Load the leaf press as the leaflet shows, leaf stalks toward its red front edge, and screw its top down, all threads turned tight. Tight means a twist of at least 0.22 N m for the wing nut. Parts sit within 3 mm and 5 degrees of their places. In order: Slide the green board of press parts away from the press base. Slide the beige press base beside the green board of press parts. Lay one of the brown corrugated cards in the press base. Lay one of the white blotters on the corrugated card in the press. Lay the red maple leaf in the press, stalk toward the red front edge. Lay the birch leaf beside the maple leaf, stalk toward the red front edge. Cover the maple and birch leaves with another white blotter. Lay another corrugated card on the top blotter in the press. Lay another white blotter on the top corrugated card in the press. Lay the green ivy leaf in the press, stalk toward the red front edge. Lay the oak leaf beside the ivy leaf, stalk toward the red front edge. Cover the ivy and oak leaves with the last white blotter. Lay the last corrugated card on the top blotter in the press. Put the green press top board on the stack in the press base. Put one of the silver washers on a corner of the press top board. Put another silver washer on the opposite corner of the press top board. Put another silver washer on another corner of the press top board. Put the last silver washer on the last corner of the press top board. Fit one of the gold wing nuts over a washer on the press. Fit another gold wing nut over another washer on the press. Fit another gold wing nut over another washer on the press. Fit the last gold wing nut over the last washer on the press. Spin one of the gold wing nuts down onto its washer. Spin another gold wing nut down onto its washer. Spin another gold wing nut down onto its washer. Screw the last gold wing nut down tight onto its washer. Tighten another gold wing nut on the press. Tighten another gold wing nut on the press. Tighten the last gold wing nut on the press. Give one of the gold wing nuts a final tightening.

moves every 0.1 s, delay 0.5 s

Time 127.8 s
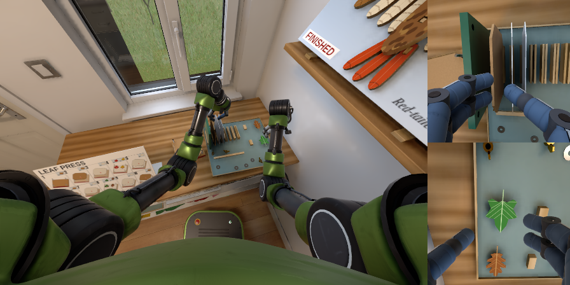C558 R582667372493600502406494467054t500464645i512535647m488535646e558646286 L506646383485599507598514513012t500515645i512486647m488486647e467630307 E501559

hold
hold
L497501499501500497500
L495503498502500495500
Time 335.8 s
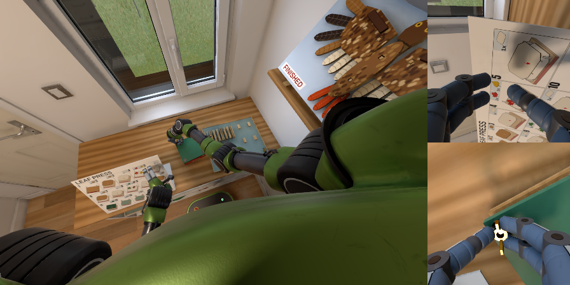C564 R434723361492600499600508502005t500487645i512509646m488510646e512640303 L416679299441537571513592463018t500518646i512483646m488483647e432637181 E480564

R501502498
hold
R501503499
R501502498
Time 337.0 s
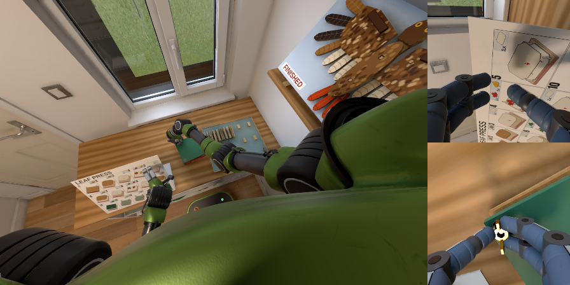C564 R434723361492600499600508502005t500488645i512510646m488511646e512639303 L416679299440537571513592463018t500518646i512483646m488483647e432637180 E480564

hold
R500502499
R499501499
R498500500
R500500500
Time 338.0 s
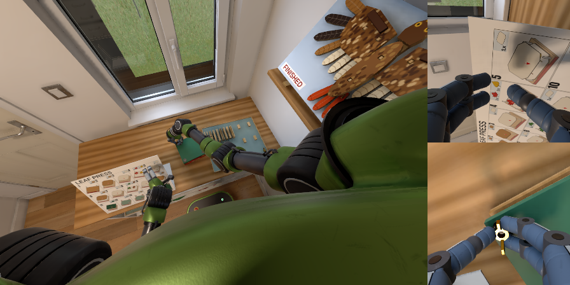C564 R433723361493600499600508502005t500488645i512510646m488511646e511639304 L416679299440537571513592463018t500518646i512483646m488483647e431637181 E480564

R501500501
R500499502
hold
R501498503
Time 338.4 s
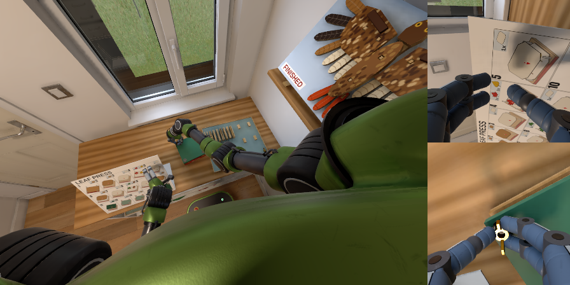C564 R434723362492600499600508502005t500488645i512510646m488511646e512639304 L416679299440537571513592463018t500518646i512483646m488483647e432637181 E480564

R501498501
R502499500
R501500499
R501501499
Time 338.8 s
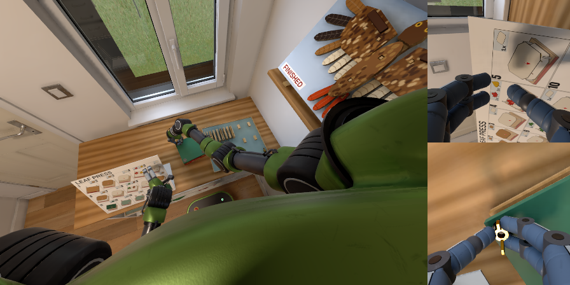C564 R434723362493600499600508502005t500488645i512510646m488511646e511639304 L416679299440537571513592463018t500518646i512483646m488483647e432637181 E480564

R501502499
R502502500
R501502501
hold
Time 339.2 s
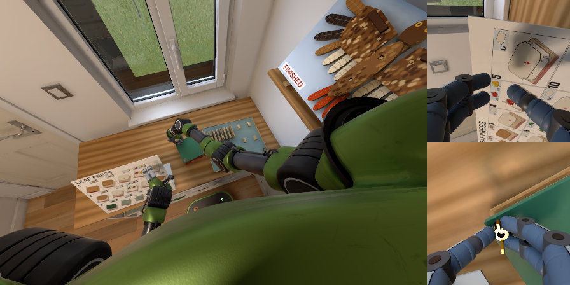C564 R434723361492600499600508502005t500488645i512510646m488511646e512639304 L416679299441537571513592463018t500518646i512483646m488483647e432637181 E480564

R502500502
R503500500
hold
R502501499
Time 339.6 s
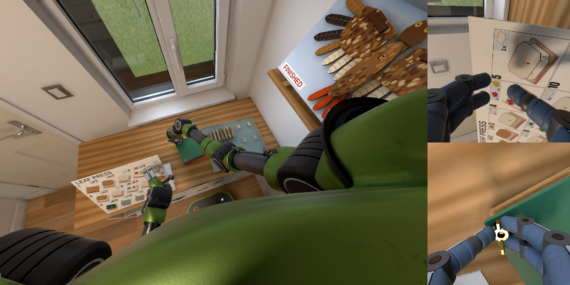C564 R434723362492600499600508502005t500488645i512510646m488511646e512639304 L416679299441537571513592463018t500518646i512483646m488483647e432637181 E480564

hold
R502502499
R503502500
R504501500
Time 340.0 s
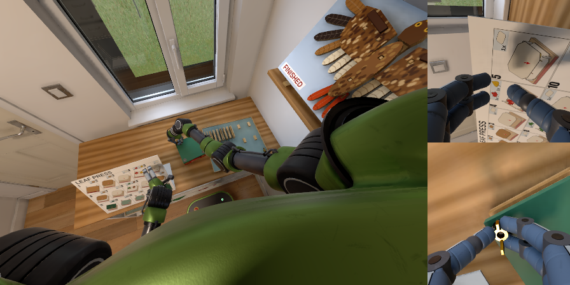C564 R434723362492600499600508502005t500488645i512509646m488511646e512639304 L416679299441537571513592463018t500518646i512483646m488483647e432637181 E480564

R504500500
R504500500
R504499499
R503499499
R502501499
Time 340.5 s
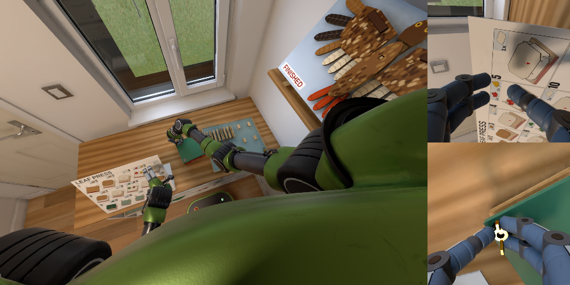C564 R434723362492600499600508502005t500487645i512509646m488510646e512639304 L416679299441537571513592463018t500518646i512483646m488483647e432637181 E480564

R502502498
R502503498
R502504498
R503503499
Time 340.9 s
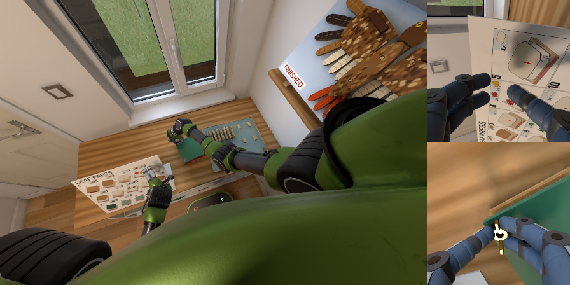C564 R435723362492600499600508502005t500487645i512509646m488510646e513640303 L416679299441537571513592463018t500518646i512483646m488483647e432637180 E480564

R503503498
R502503498
hold
R502502498
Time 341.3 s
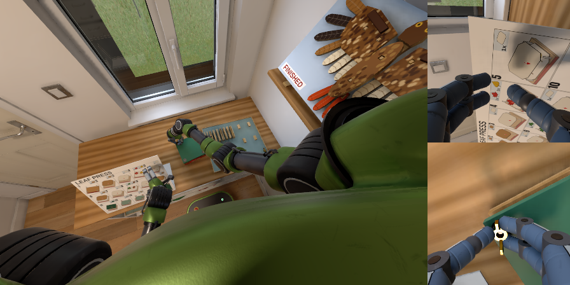C564 R434723362492600499600508502005t500487645i512509646m488510646e512640304 L416679299440537571513592463018t500518646i512483646m488483647e432637181 E480564

hold
hold
hold
hold
hold
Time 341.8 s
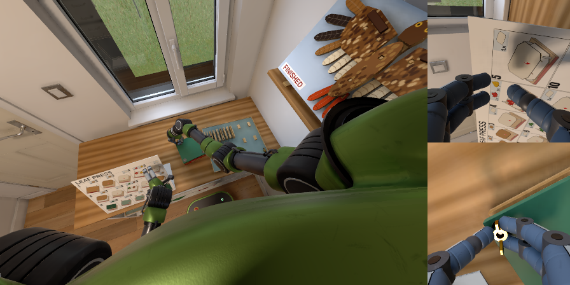C564 R434723362492600499600508502005t500487645i512509646m488510646e512639304 L416679299440537571513592463018t500518646i512483646m488483647e432637181 E480564

hold
R503500497
hold
R502502497
hold
R501503498
hold
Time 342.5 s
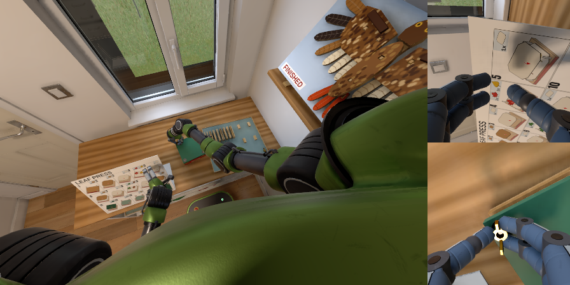C564 R434723362492600499600508502005t500487645i512509646m488510646e512640303 L416679299440537571513592463018t500518646i512483646m488483647e432637181 E480564

R502502497
R502501496
hold
R502502497t500511495m500494498
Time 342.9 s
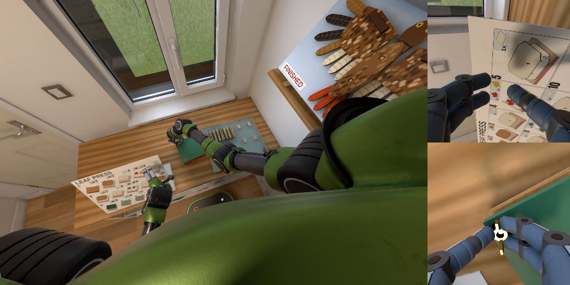C564 R434723361492600499600508502005t500487645i512509646m488510646e512640303 L416679299440537571513592463018t500518646i512483646m488483647e432637180 E480564

R501503498
hold
hold
R502502496
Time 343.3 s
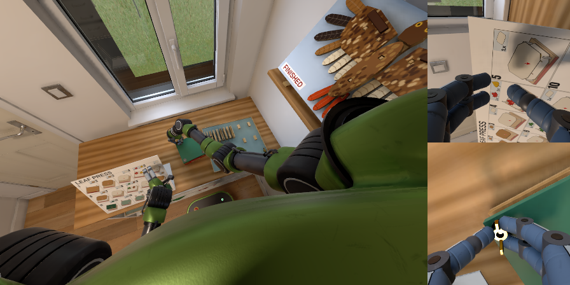C564 R434723361492600499600508502005t500487645i512509646m488510646e512640303 L416679299441537571513592463018t500518646i512483646m488483647e432637180 E480564

R501502495
R501502497
R501502498
hold
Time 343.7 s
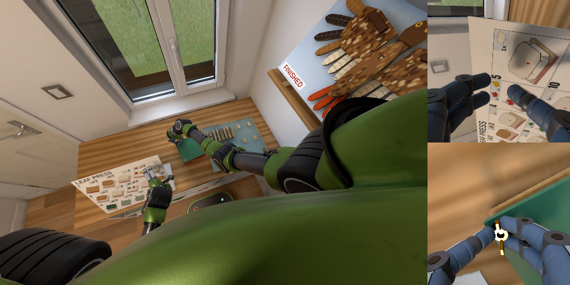C564 R434723362492600499600508502005t500488645i512509646m488511646e512639304 L416679299440537571513592463018t500518646i512483646m488483647e432637181 E480564

hold
hold
R501502497
R500500497
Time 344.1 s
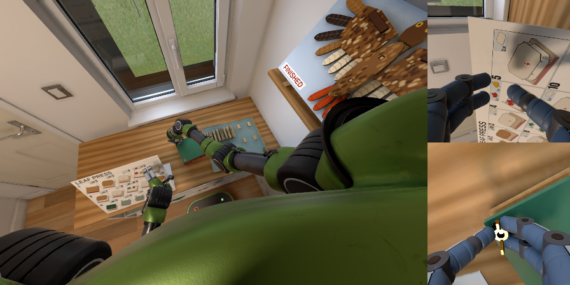C564 R434723361492600499600508502005t500488644i512509646m488511646e512639303 L416679299440537571513592463018t500518646i512483646m488483647e432637180 E480564

R501501497
R501501498
R501502498
R501503498
